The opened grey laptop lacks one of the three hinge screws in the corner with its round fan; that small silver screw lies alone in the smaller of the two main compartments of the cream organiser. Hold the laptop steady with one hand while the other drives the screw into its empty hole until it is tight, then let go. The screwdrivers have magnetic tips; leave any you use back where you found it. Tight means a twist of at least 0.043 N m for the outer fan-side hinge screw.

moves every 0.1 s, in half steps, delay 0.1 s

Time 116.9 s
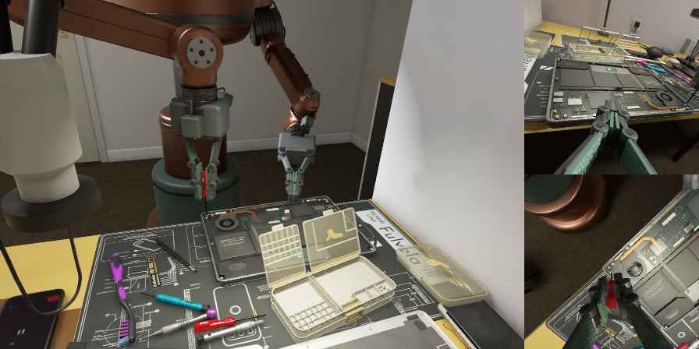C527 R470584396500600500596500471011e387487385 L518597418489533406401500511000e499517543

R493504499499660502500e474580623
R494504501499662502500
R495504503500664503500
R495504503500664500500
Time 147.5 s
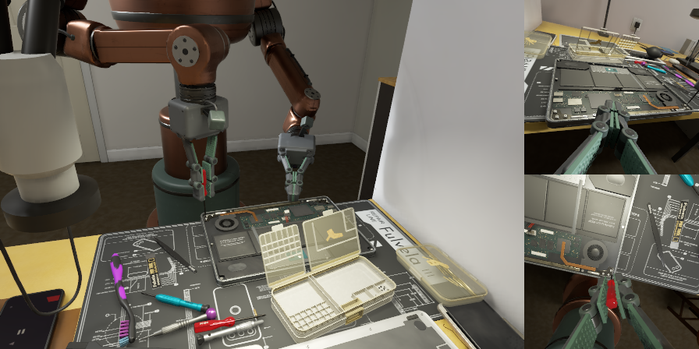C527 R469584396500600500434500425011e389514434 L518597417489533406401500511000e499517543

R498500499500384500500
R497500498500358500500
R497500498502346501500
R497500498503342500500
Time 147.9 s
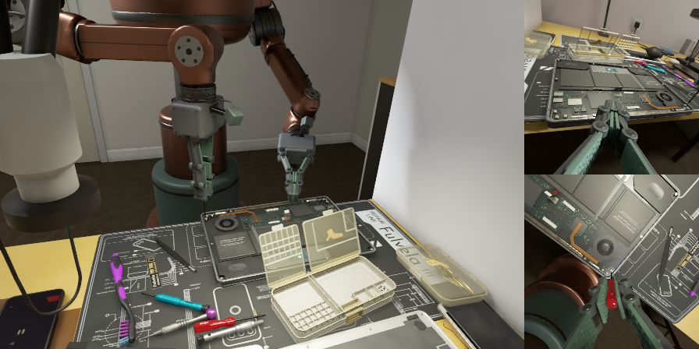C527 R469584396500600499486499401011e384507417 L518597417489533406401500511000e499517543

R498500496503340500500
R498500496503338500500e503418364
R501498496502338501500
R501498496502338501500
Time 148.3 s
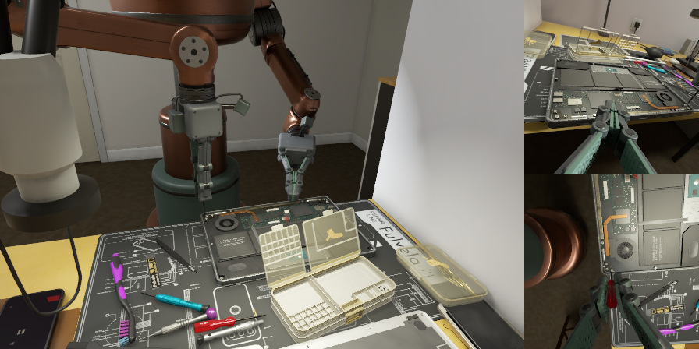C527 R469584396500600499564499423011e383495397 L518597417489533406401500511000e499517543

R501498496500338500500
R500500497502340501500e540422402
R501500498502340501500
R502500501502340501500
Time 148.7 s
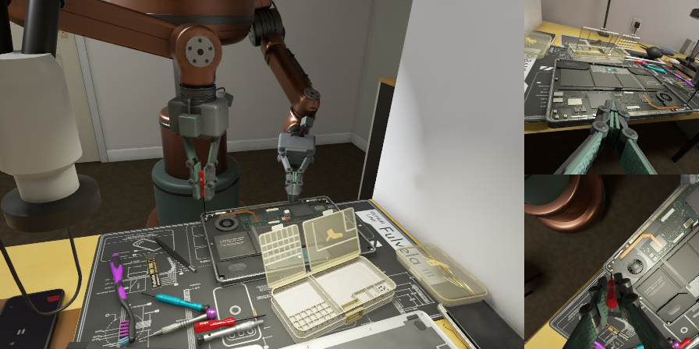C527 R469584395500600499600500496011e389484381 L518597417489533406401500511000e499517543

R503498500500338500500
R503498500502338501500e551436436
R500498500502338501500
R502500501502338501500
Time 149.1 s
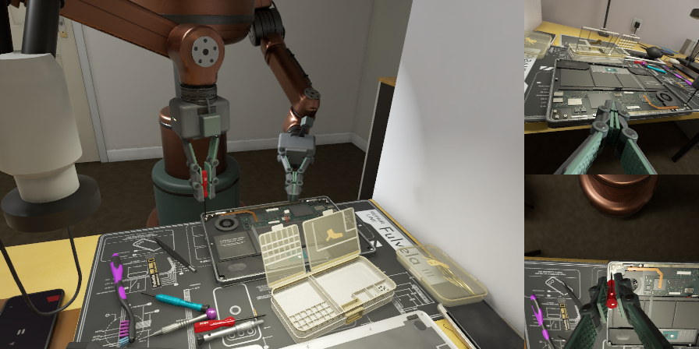C527 R470584396500600499570501571011e397474370 L518597417489533406401500511000e499517543

R502500501502346501500
R503504502503384500500
R502508501503434500500
R502510501501494498500
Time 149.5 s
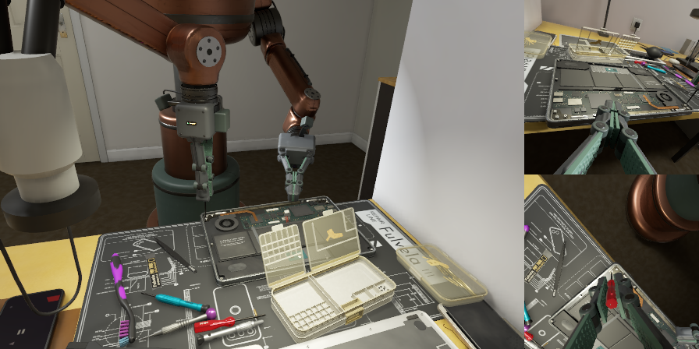C527 R470584396500600500504500600011e404468365 L518597417489533406401500511000e499517543

R500506500500540500500e483520515
R500504500500570500500 L500508503
R498504499500584500500
R498504499500590500500
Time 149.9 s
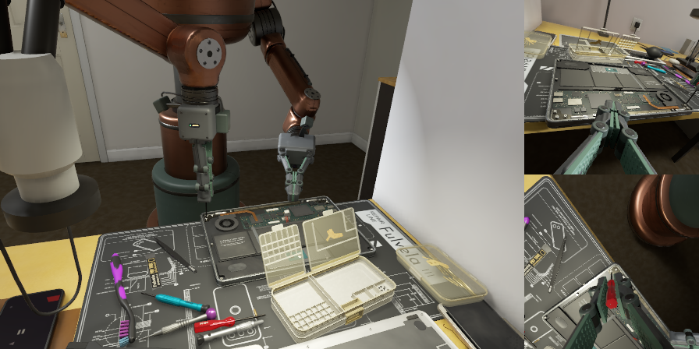C527 R470585396500600500518500598011e401470367 L518597417489533406401500511000e499517543

R498504499500590500500
R498504499500576500500
R500500500500476500500
hold
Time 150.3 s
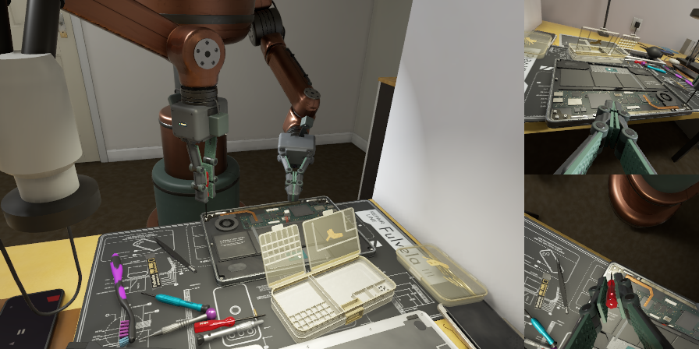C527 R470585396500600500557499582011e398473369 L518597417489533406401500511000e499517543

hold
hold
hold
R500502500500504500500
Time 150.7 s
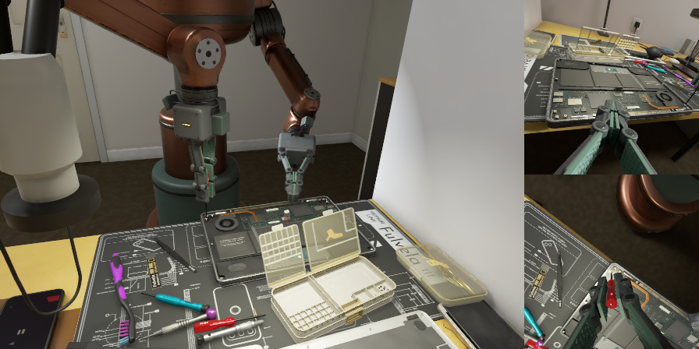C527 R470585396500600500535500594011e400471367 L518597417489533406401500511000e499517543

R500504500500508500500
R500504500500514500500
R500504500500518500500e490512510
R500504500500520500500
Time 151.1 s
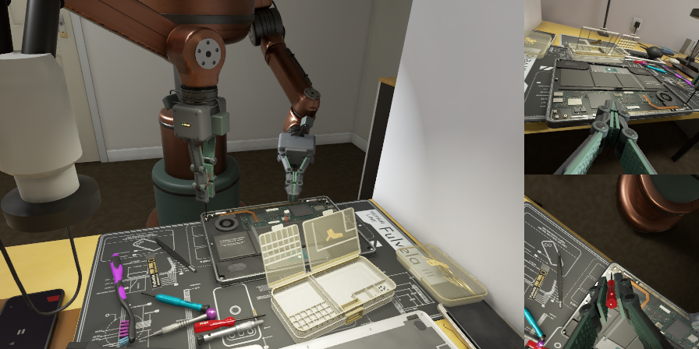C527 R470585396500600500539500592011e400471368 L518597417489533406401500511000e499517543

R500504500500520500500
hold
R500504500500510500500
hold
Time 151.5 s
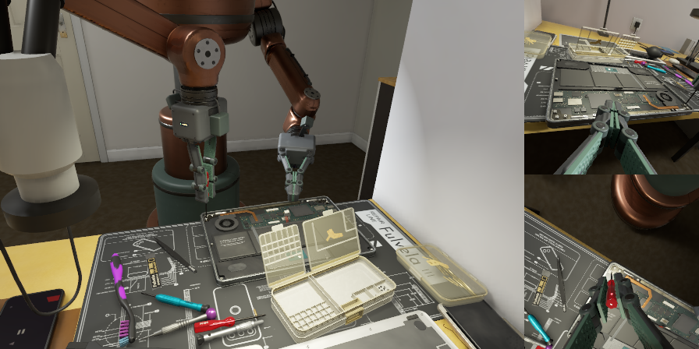C527 R470585396500600500546500589011e399472368 L518597417489533406401500511000e499517543

hold
hold
hold
hold
